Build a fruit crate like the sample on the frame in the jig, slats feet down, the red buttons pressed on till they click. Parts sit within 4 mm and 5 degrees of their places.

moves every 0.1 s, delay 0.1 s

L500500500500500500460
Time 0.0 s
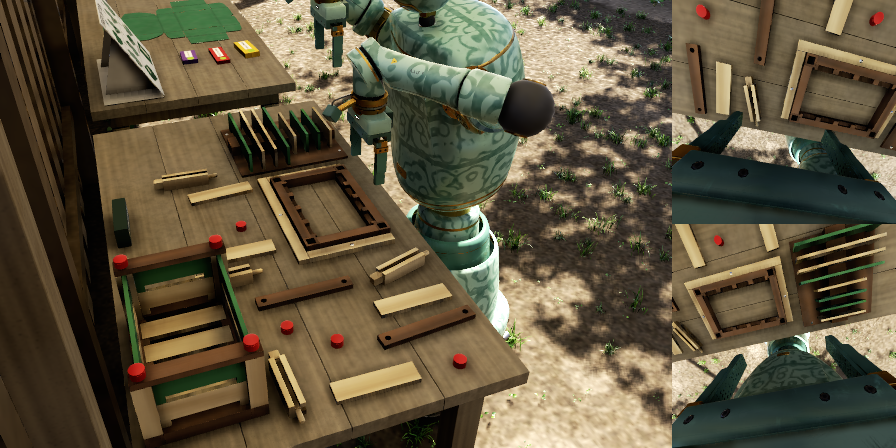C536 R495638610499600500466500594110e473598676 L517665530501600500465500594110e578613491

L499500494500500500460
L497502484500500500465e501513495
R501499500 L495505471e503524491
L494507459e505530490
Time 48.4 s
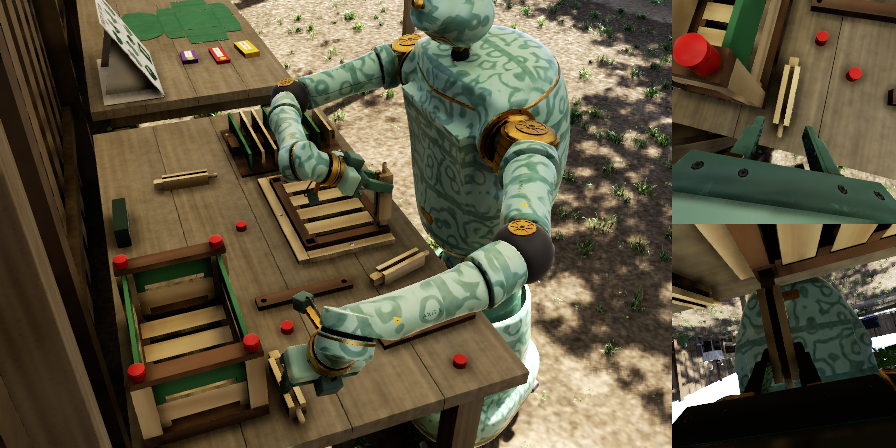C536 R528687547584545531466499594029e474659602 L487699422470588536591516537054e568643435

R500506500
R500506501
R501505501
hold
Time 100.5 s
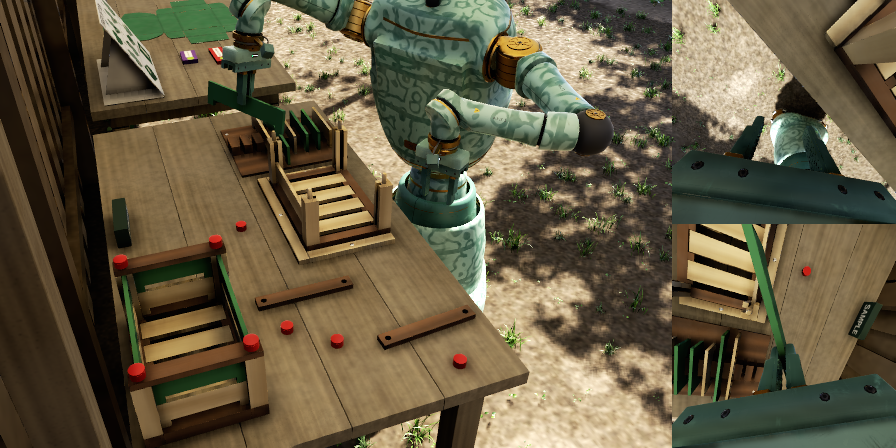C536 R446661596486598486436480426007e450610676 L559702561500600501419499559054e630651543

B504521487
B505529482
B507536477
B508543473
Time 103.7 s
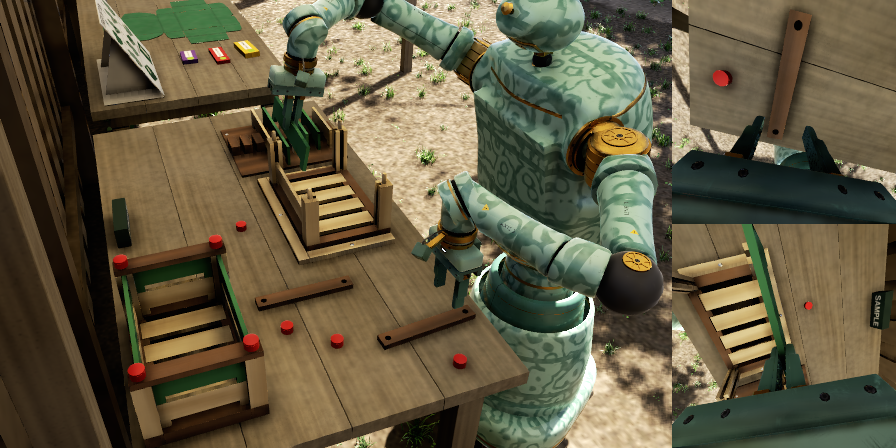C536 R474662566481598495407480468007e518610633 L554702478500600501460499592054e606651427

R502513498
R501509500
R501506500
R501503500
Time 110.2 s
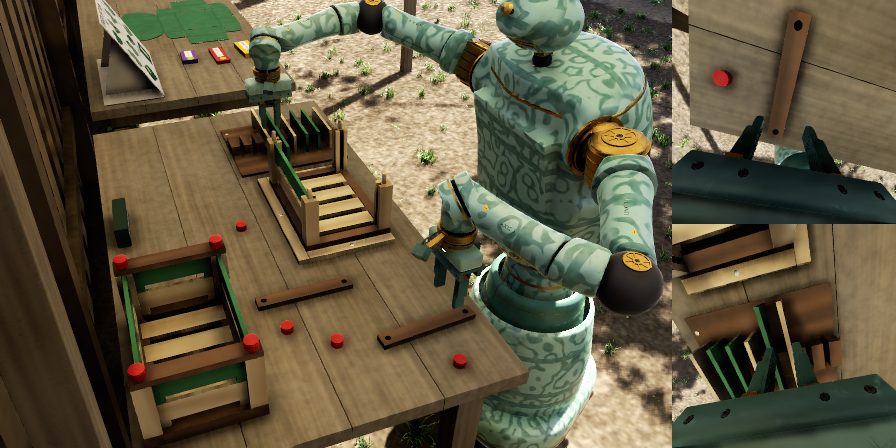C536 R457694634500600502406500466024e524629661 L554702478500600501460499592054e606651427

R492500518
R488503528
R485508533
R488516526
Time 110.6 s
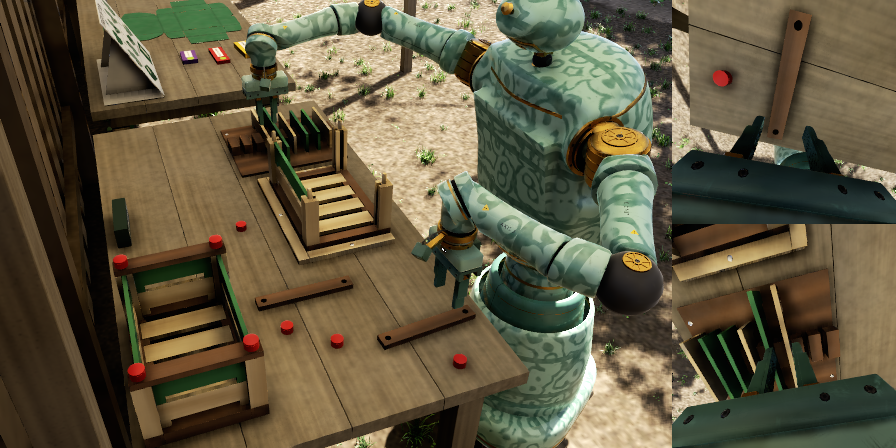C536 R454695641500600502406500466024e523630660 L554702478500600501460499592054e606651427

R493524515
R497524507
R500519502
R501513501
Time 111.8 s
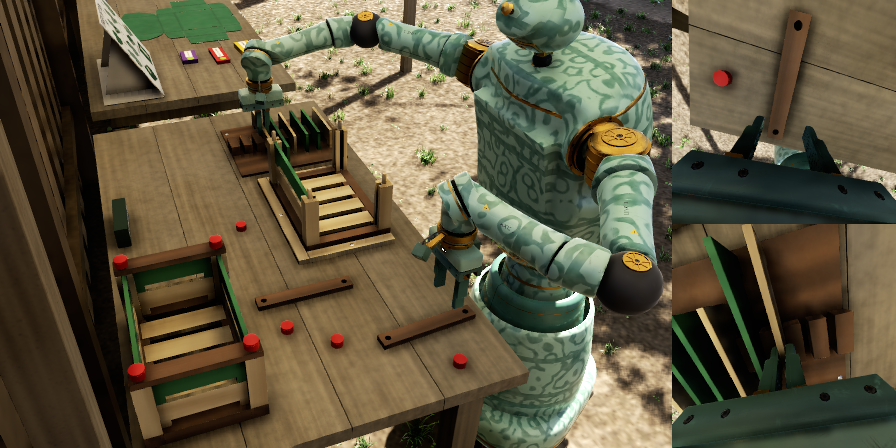C536 R451708649500600502406501466007e521637658 L554702478500600501460499592054e606651427

R500498500
R500490500
R501480499
R505471496
R509466491
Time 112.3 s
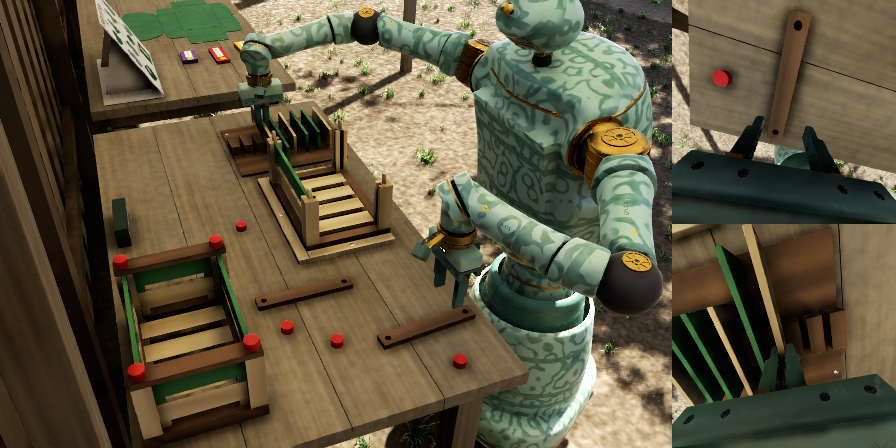C536 R451703649500600502406500466007e521636659 L554703478500600501460499592054e606651427

R518465481500500499500
R526467472501499497500
R530470468501499497500
R531472466501500497500
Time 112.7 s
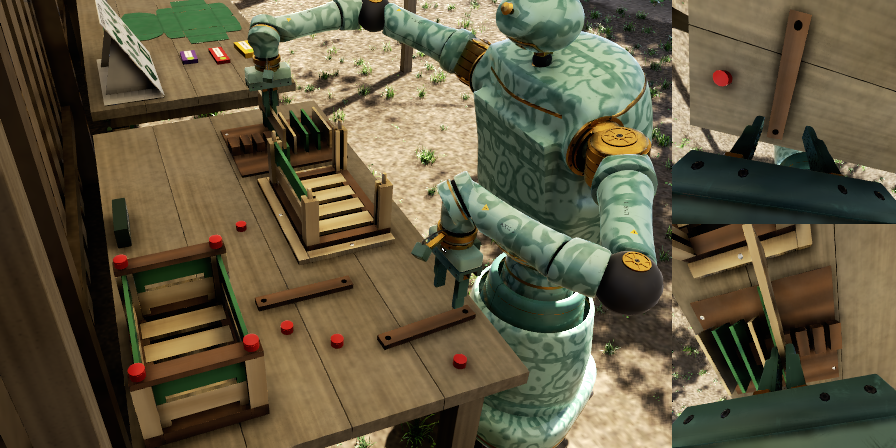C536 R459688639501600503406502466007e525628662 L554702478500600501460499592054e606651427

R532474466501500496500
R533475465500500496500
R533477464500500496500
R533477464501500496500
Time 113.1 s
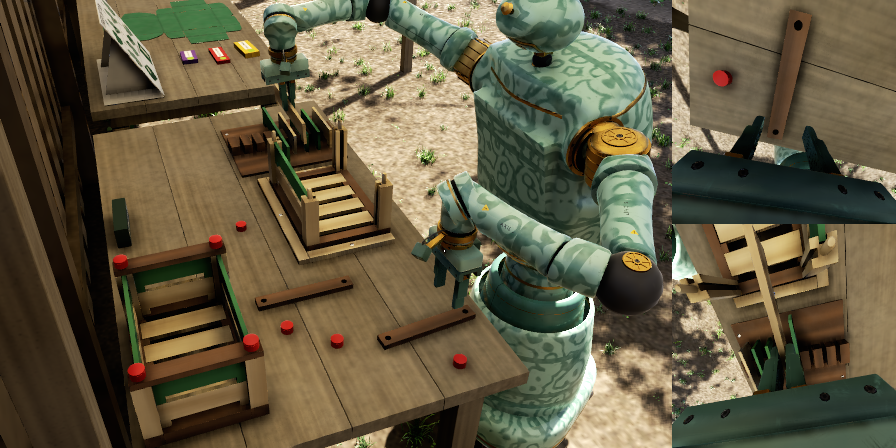C536 R472677624505600504406506466007e528623664 L554703478500600501460499592054e606651427

R533478464501500496500
R533479463501500497500
R534481463501500497500
R534481463500500496500
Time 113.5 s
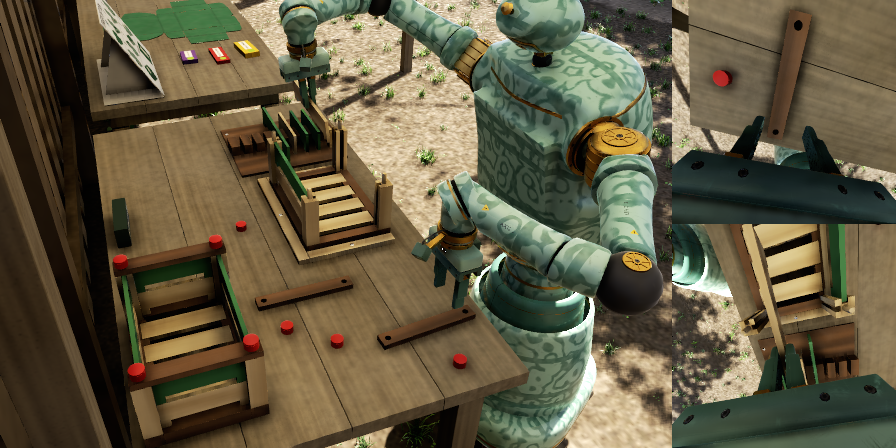C536 R486668608509599506406510467007e528617661 L554702478500600501460499592054e606651427

R534483462500500496500
R535485462500500497500
R536488461501500497500
R535492461501500496500
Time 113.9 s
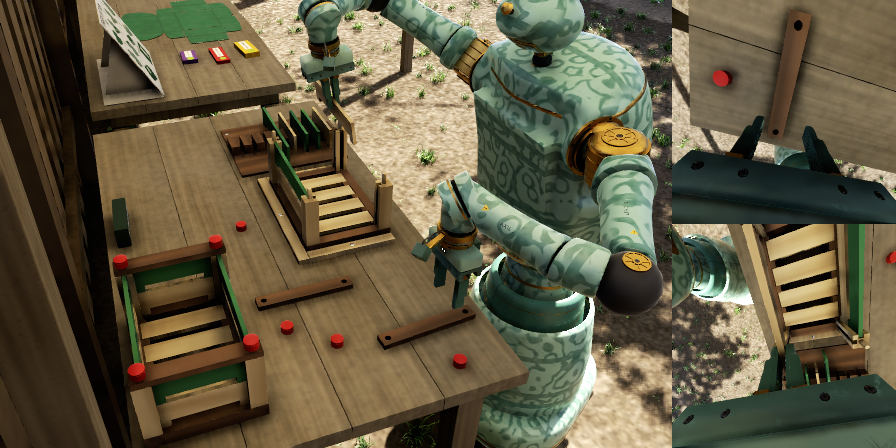C536 R500661592513599506407514467007e526613654 L554703478500600501460499592054e606651427

R531502465
R525512472499500498500
R516517483499500498500e492507490
R507517492e495506495
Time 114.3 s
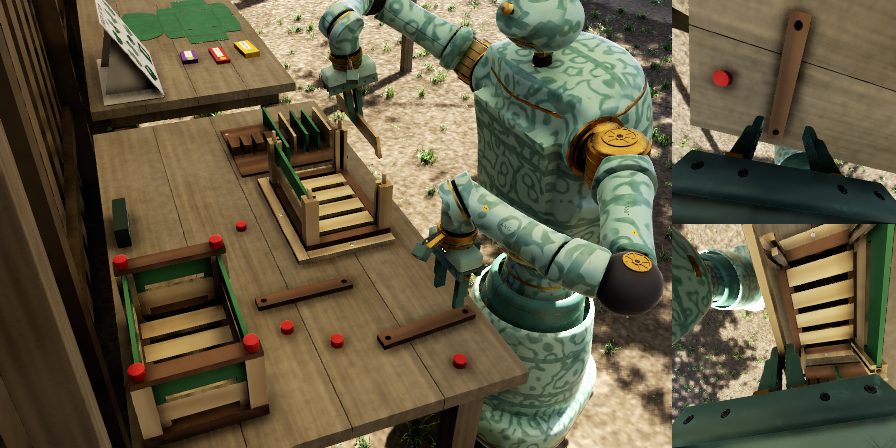C536 R512663579516598507407517467007e521612645 L554703478500600501460499592054e606651427

R502514497
R501509499
R500504500
hold
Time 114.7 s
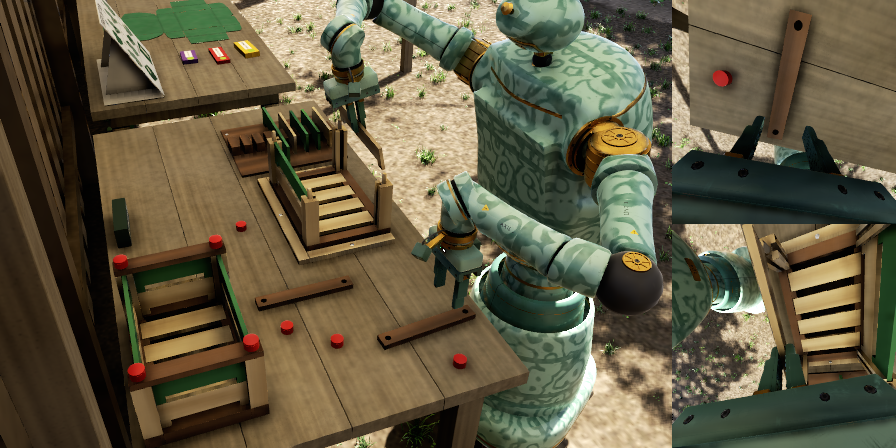C536 R513668577517598507407518467007e520614644 L554703478500600501460499592054e606651427

hold
R501505500499500500500
R501510500498500499500
R501512499498500499500
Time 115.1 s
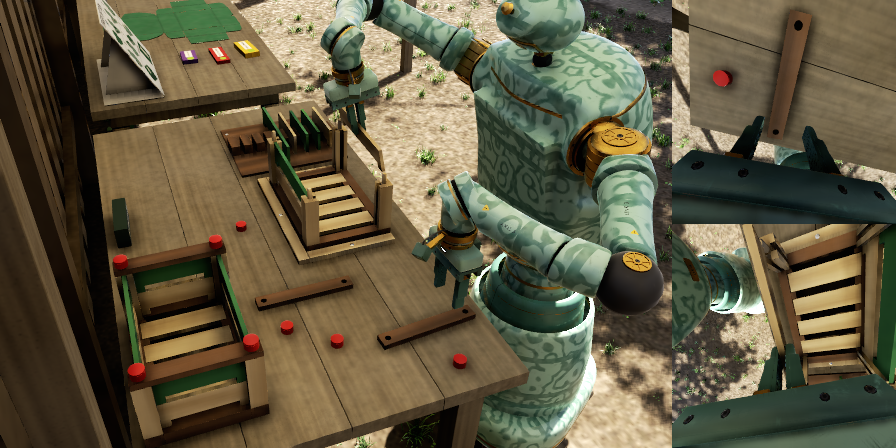C536 R513669577517598506407518467007e520615645 L554702478500600501460499592054e606651427

R501512499
R500509499
R500506500
R500503503
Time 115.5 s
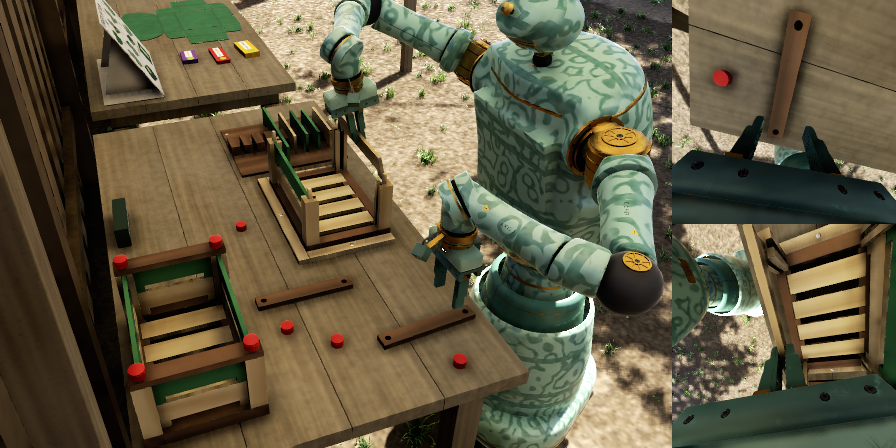C536 R513674577518598505408519467007e519618645 L554703478500600501460499592054e606651427

R499502504
R499503503500500500500
R500504500500500500500
R498503498500500500500
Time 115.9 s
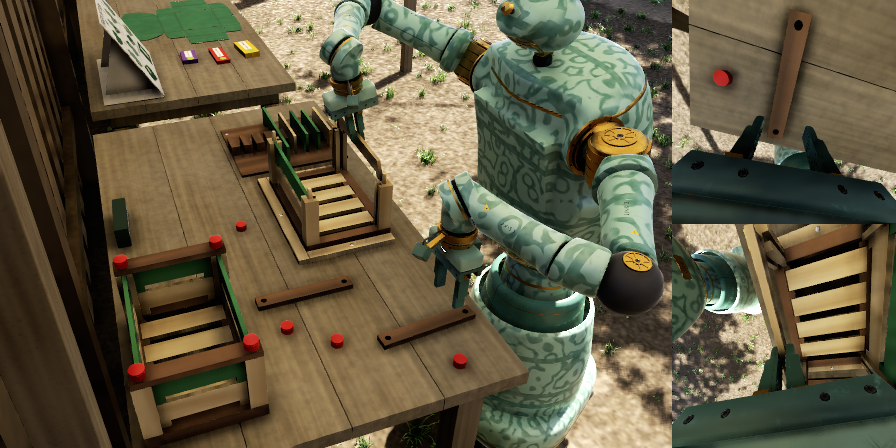C536 R513676578517598507407519467007e519618645 L554702478500600501460499592054e606651427

R497503497499500501500
R500503499497500505500
R504502500496500509500
R506503501496500512500
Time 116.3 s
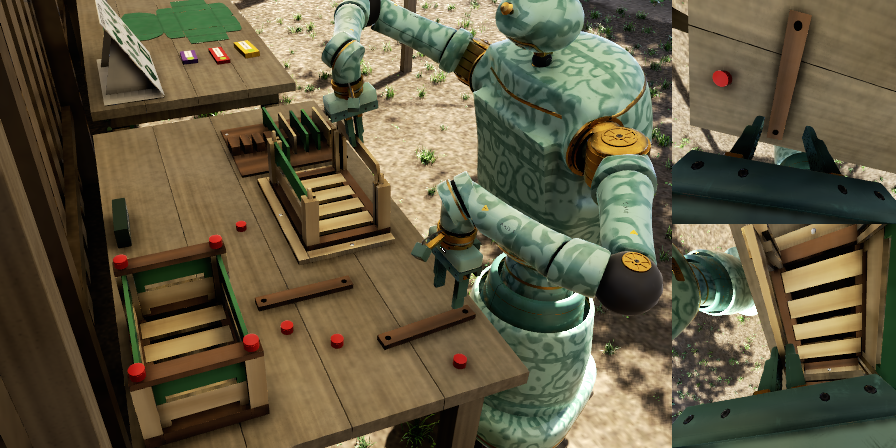C536 R512677577512599505407513467007e518619645 L554703478500600501460499592054e606651427

R507504502496500512500
R505502502497500507500
R502500501
hold
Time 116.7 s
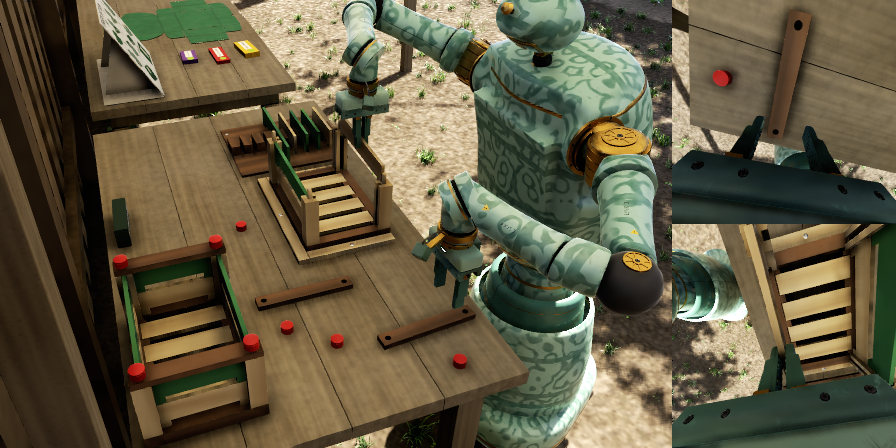C536 R514678578499600500406499466007e520620650 L554702478500600501460499592054e606651427

hold
R500508500
R500517501
R500524500
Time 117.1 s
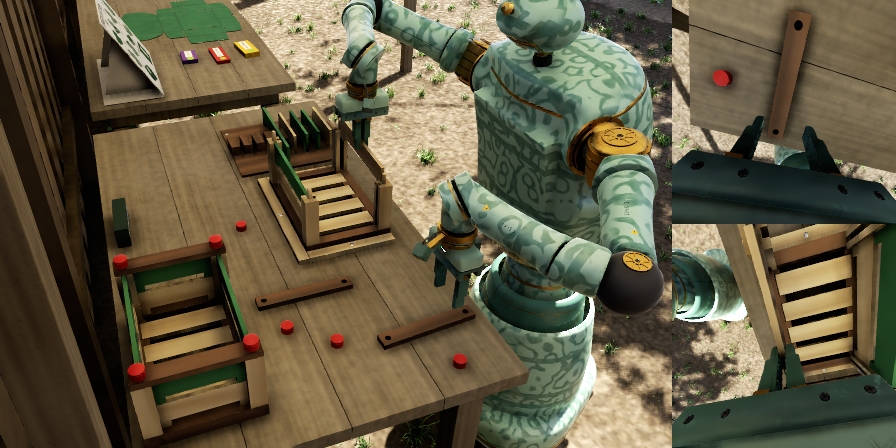C536 R514680578500600500406499466007e520621650 L554702478500600501460499592054e606651427

R500529500
R501531500
R501530501
R501527500e496511496
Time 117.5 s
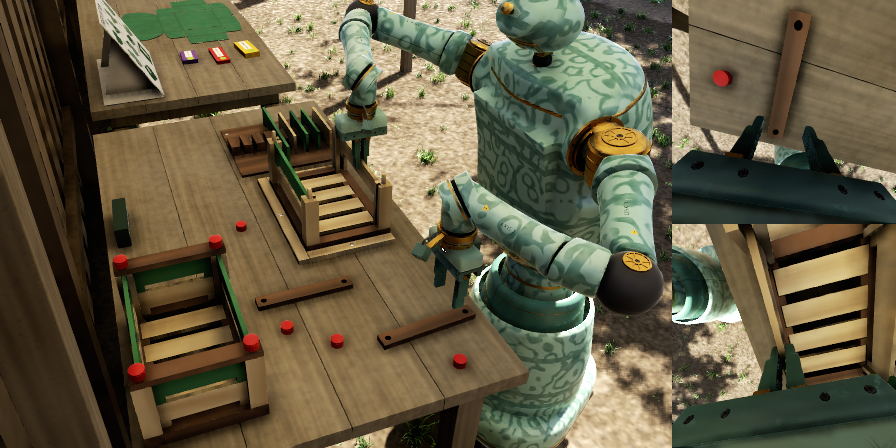C536 R514694578500600500406500466007e518627649 L554702478500600501460499592054e606651427

R501523500e497508497
R500516500
R500510501500500501517
R500505500
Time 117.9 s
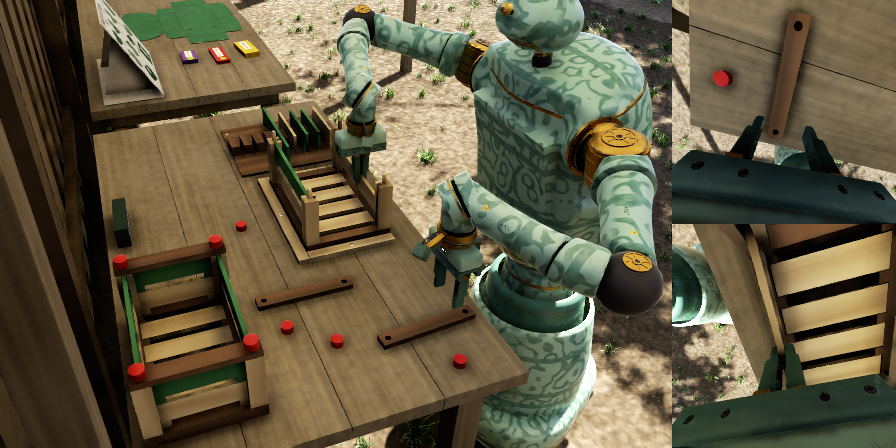C536 R515702578500600500406500466007e516631648 L554702478500600501460499592054e606651427

hold
hold
R501498501
R501490501
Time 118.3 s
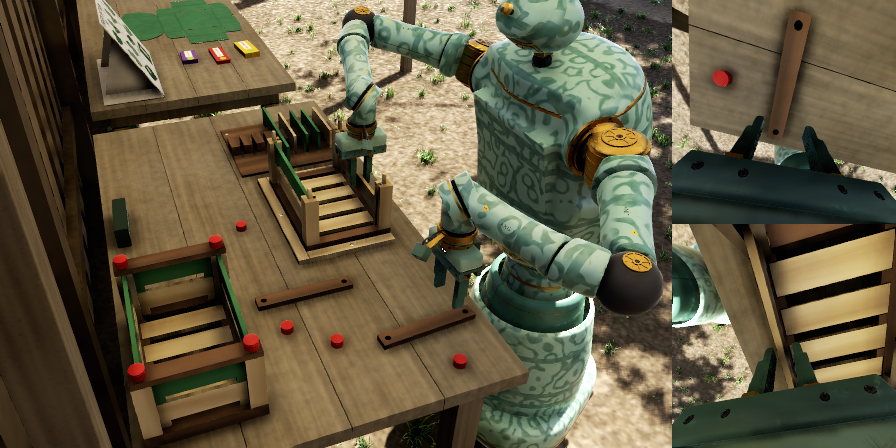C536 R514703578499600500406499466024e516632648 L554702478500600501460499592054e606651427

R501479501
R501465501
R501455503
R502451507
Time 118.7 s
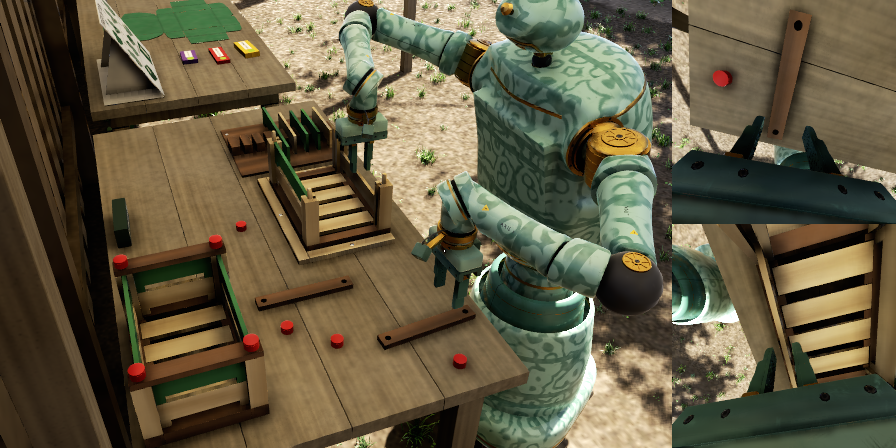C536 R514695578499600500406499466024e518628649 L554703478500600501460499592054e606651427

R503449513501500499500
R505453523
R506461532e524486529
R506474543
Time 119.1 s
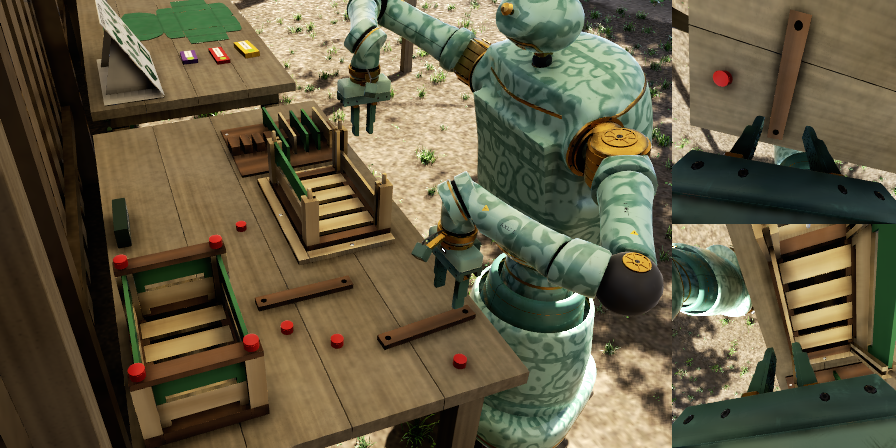C536 R516672585499600500406499466024e524619656 L554703478500600501460499592054e606651427

R505486551
R501498553
R498505554
R493510554
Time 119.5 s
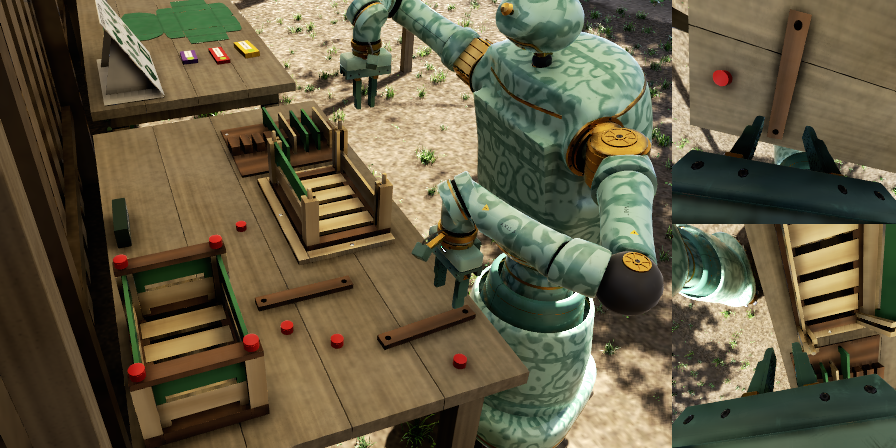C536 R517666604500600500406499466024e537622673 L554702478500600501460499592054e606651427

R490513552
R486515550
R483516549
R480518548
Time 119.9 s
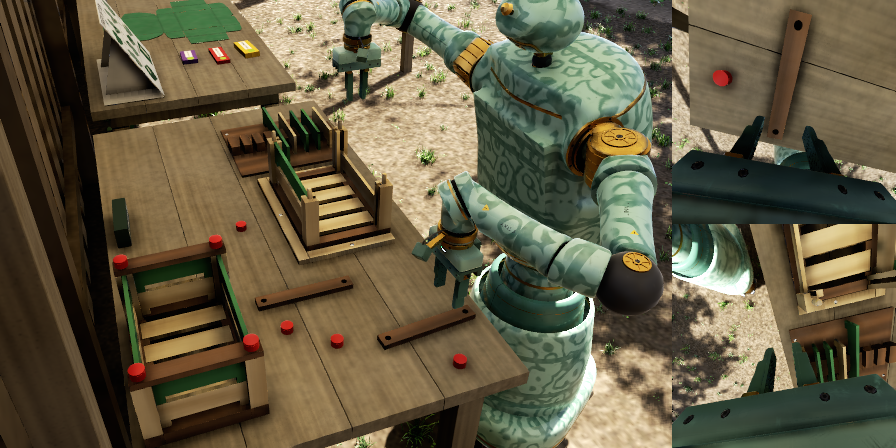C536 R512672629500600500406500466024e550637685 L554702478500600501460499592054e606651427

R477519546
R474520545
R472521543
R473523538
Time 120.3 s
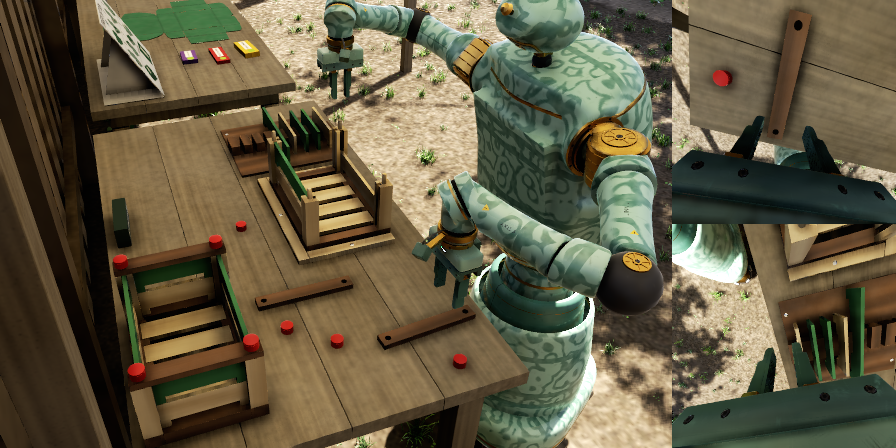C536 R502680648500600500406500466024e557645689 L554702478500600501460499592054e606651427

R476525532
R484524520
R493521509
R498515503
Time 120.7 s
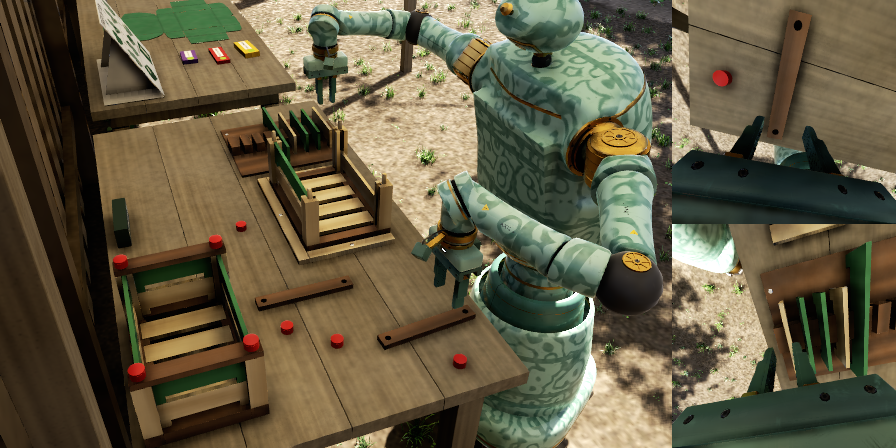C536 R494690659501600501406501466024e558647689 L554702478500600501460499592054e606651427

R500510501
hold
hold
hold
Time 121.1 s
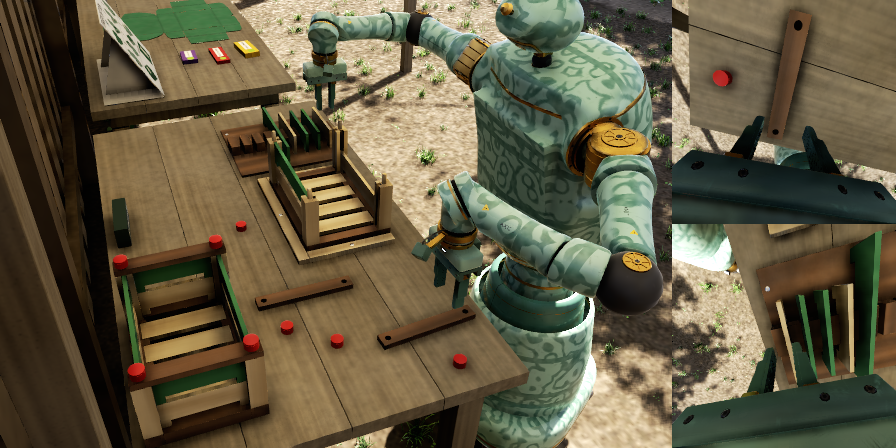C536 R493694659500600501406501466024e558647689 L554702478500600501460499592054e606651427

R496506505
R493513510
R493520509
R495523506
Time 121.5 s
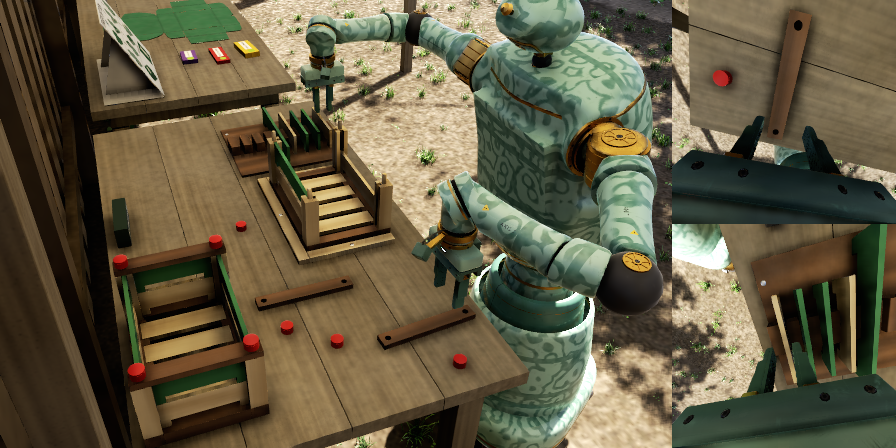C536 R492697661500600501406501466024e558647689 L554702478500600501460499592054e606651427

R498521503
R500517501
R500511500
R500507500
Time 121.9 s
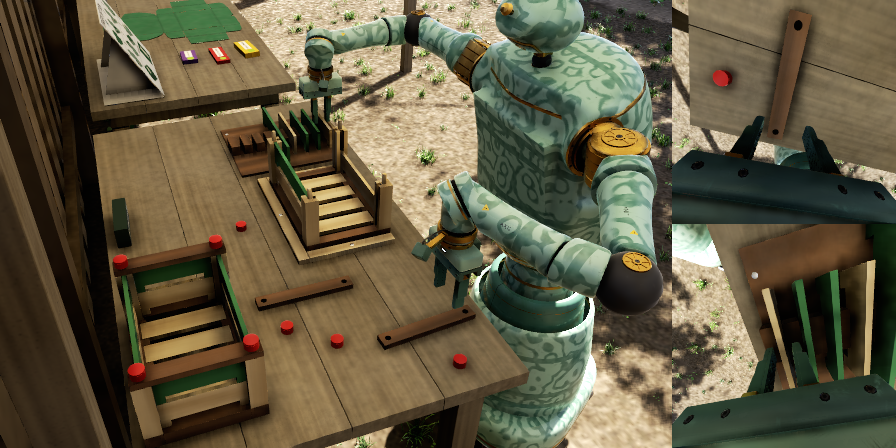C536 R491707663500600501406501466024e557647689 L554702478500600501460499592054e606651427

R500503500
hold
hold
R501499500500500500476
hold
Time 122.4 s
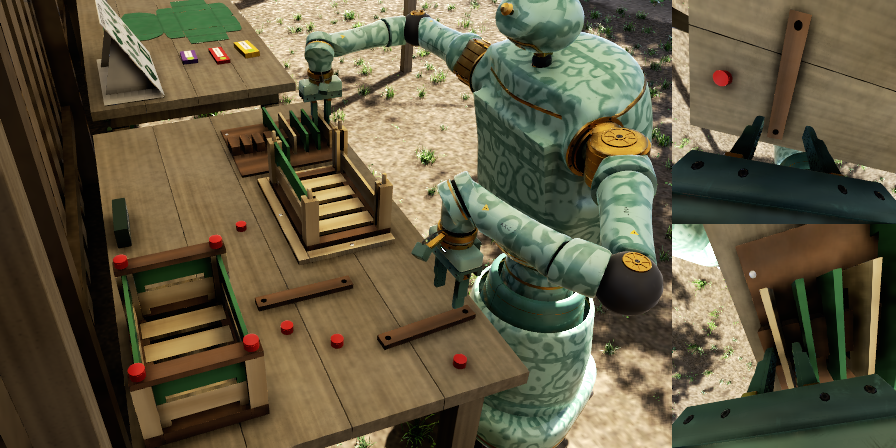C536 R490708663500600501406501466024e557647689 L554702478500600501460499592054e606651427

hold
hold
R500498500
R500490500
R501479500
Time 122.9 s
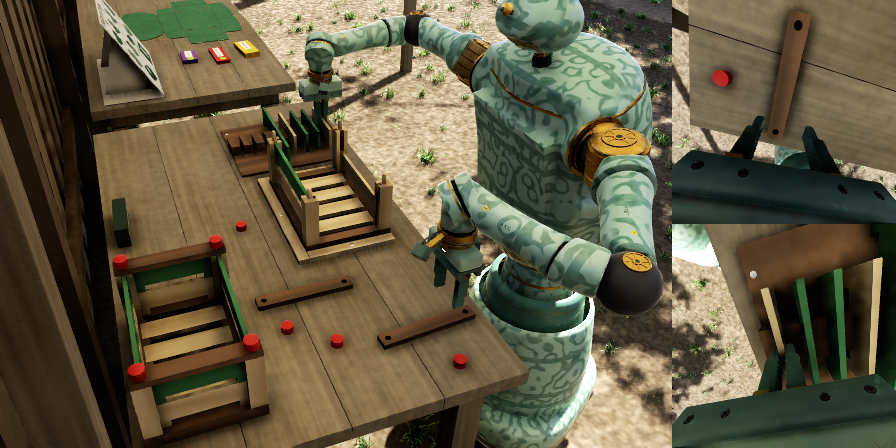C536 R490708663500600501406501466007e557647689 L554702478500600501460499592054e606651427

R501468497500497500500
R501461494500493499500
R500464489501488498500
R500469485501484498500
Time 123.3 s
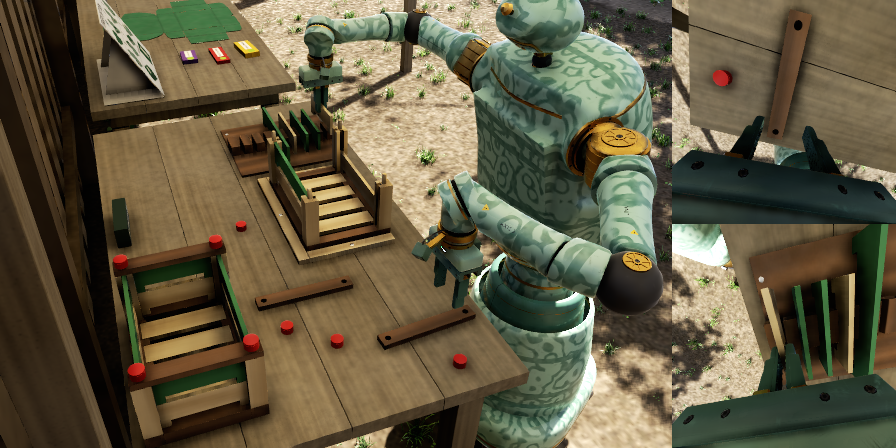C536 R490695662500600501408501461007e557646689 L554702478500600501460499592054e606651427

R499474482501482498500
R499476480501482498500
R499478479501482498500
R499479478501482498500
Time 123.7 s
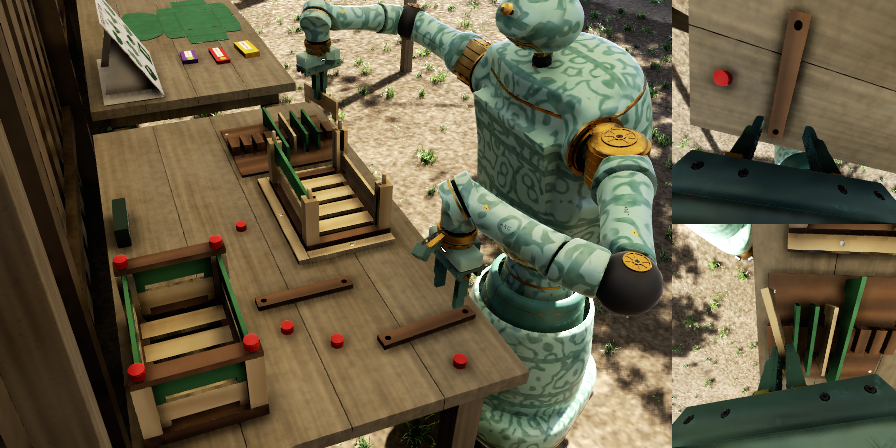C536 R490683654503600503421504439007e551641686 L554702478500600501460499592054e606651427

R498481477501482499500
R498482476502482499500
R498482476502482499500
R498482475502482499500
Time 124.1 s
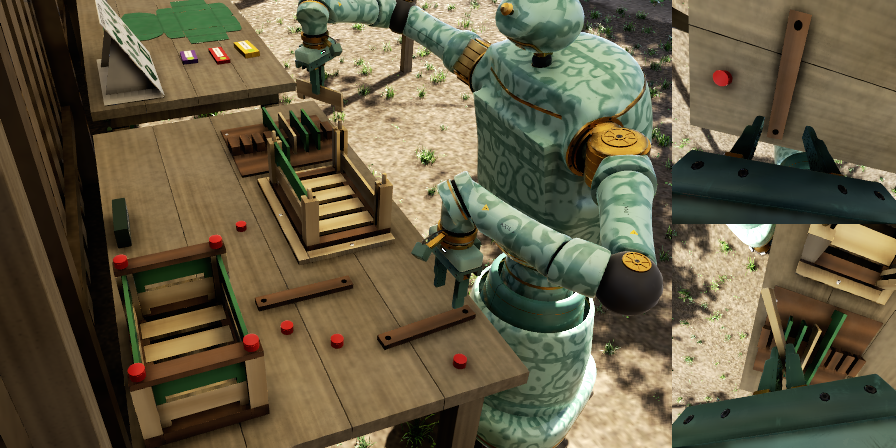C536 R489675644504600507440508420007e544635682 L554702478500600501460499592054e606651427

R498483474502481499500
R498484474502482499500e488481486
R498485475501482499500
R498486474502482499500
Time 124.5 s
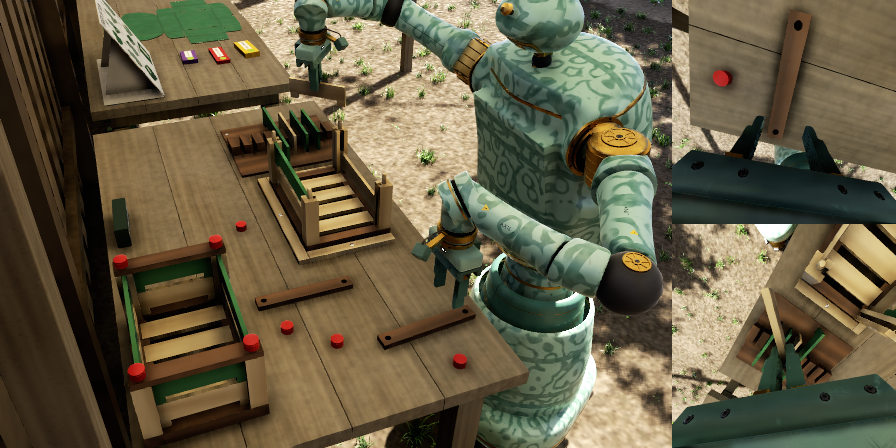C536 R487668633503599511465512407007e538628675 L554702478500600501460499592054e606651427

R497487473502482500500
R497487472502482500500
R498488473502482500500
R497490472502482500500
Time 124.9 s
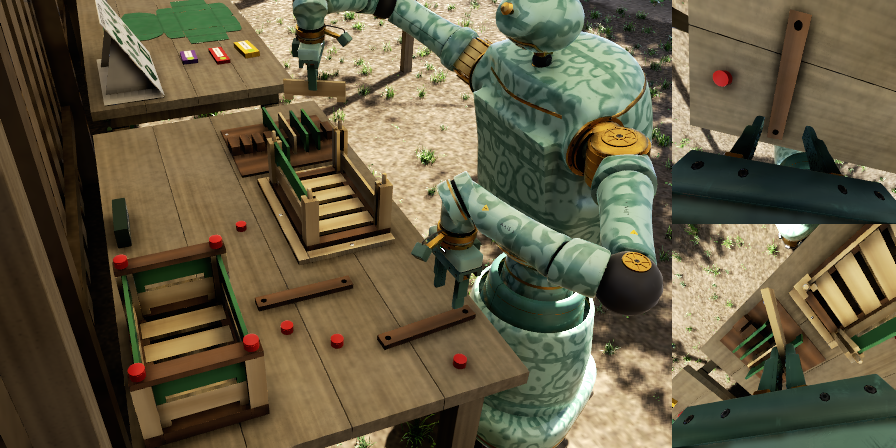C536 R486662622501599515491515402007e532621667 L554703478500600501460499592054e606651427

R497493471502482500500
R497496470502482501500
R497505472501483501500
R497513475501485500500
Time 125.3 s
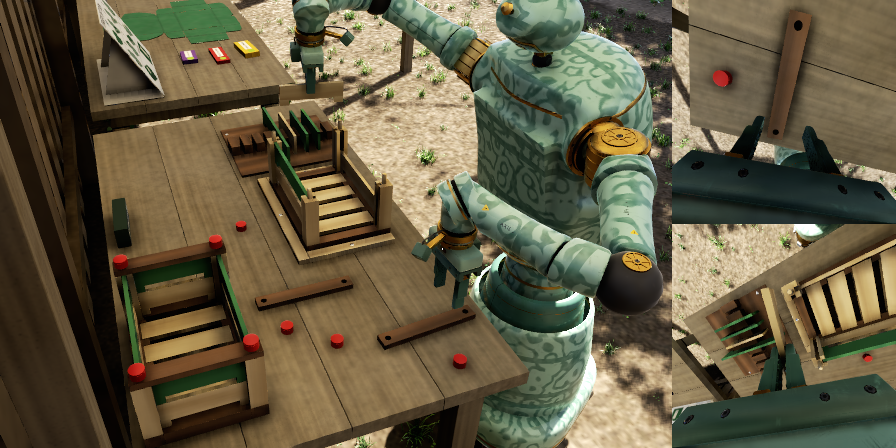C536 R484659609496598518518519403007e527616658 L554703478500600501460499592054e606651427

R498518484501491500500
R499518494500496501500
R500514499
R501508501
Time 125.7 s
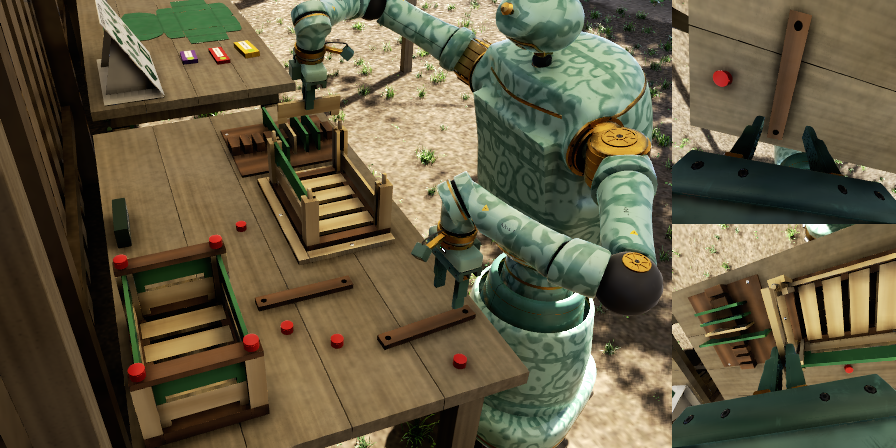C536 R483666601493598519533520408007e523618654 L554703478500600501460499592054e606651427

R501503500500500500500
hold
hold
hold
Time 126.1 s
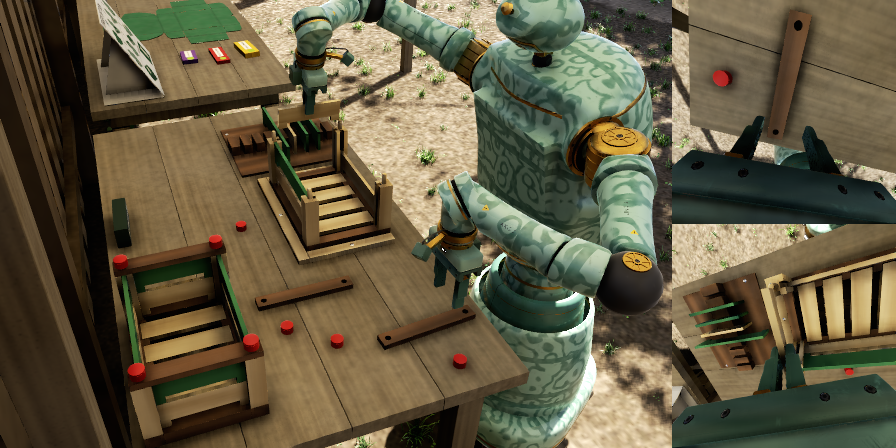C536 R483668601492598519533520408007e523619654 L554702478500600501460499592054e606651427

R500505500501500498500
R500511499501500496500
R500513499501500497500
R501512500
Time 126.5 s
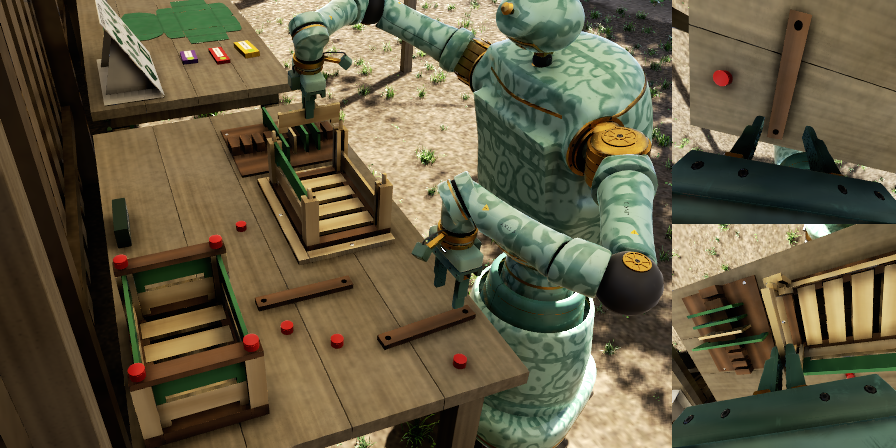C536 R483671601496598520534520408007e522620653 L554703478500600501460499592054e606651427

R502509501
R500505500
R498502499
R497501499500500501500
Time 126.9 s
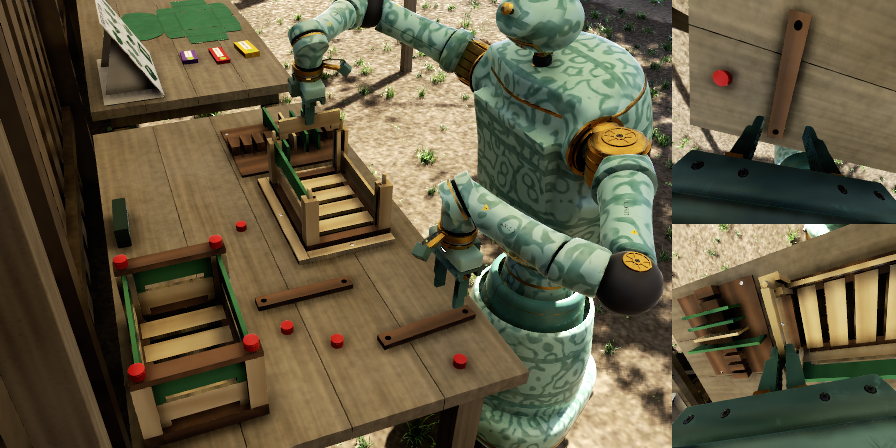C536 R483675601496598520534520408007e521622653 L554702478500600501460499592054e606651427

R499502500499500502500
R501503500498500503500
R503502498
R504501496
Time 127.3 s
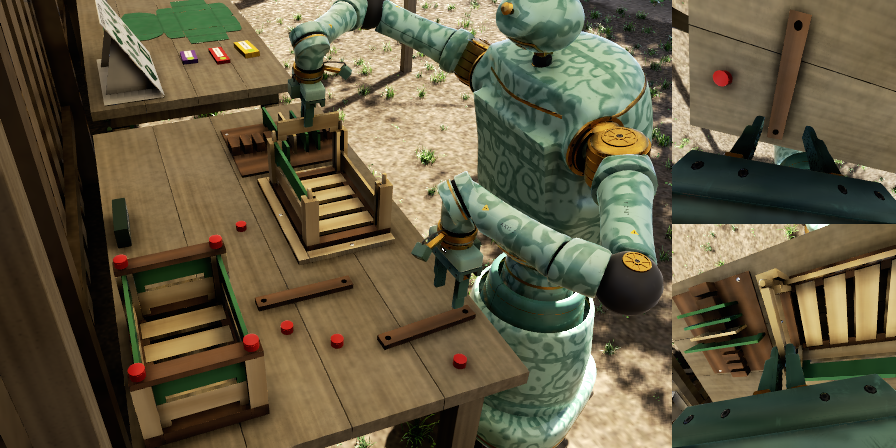C536 R483676601493598518533520408007e521623654 L554702478500600501460499592054e606651427

R503502499496500499500
R501503503491500497500
R499504506488500496500
R498504507488500496500
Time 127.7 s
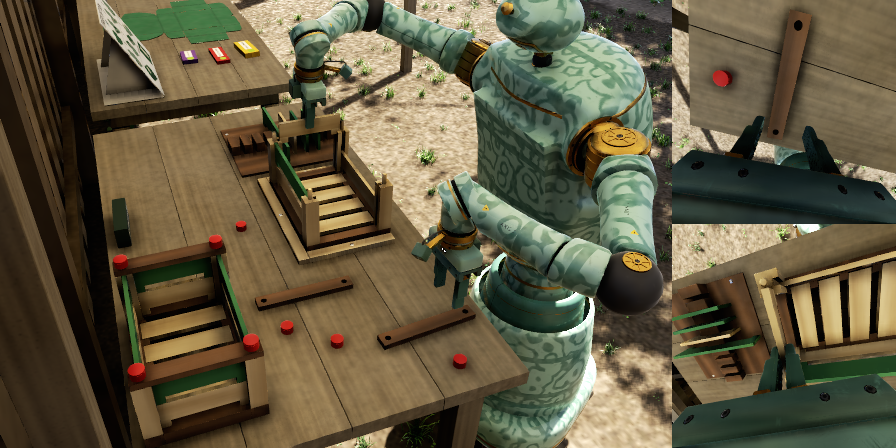C536 R483677601495599512534513407007e522626656 L554703478500600501460499592054e606651427

R499503504492500498500
hold
hold
R501499500
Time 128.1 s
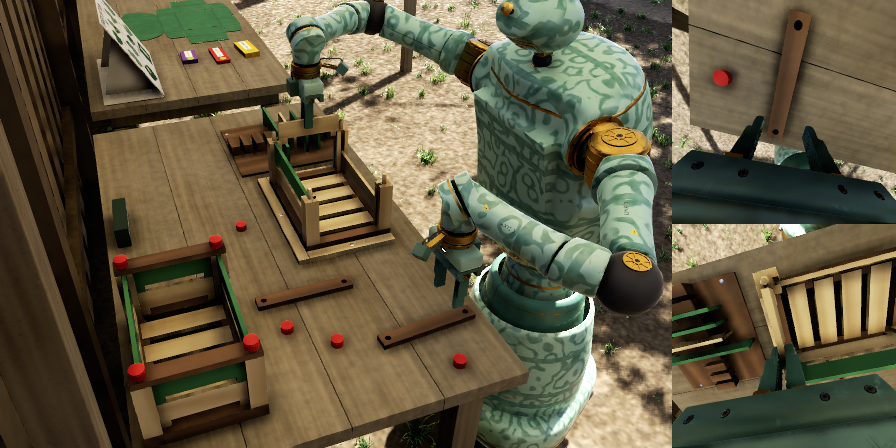C536 R483679602498600501534501406007e524629661 L554702478500600501460499592054e606651427

R501501501
R501508501500500499500
R501516500
R500524500
